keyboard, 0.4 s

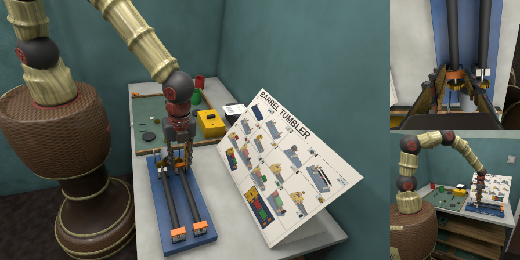R -29 523 481, 1 100 -1, -95 1 -30, 36. Base. Camera 604, 3 62 78, 100 -4 0

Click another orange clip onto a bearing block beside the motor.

> a1 r8 s1 x10
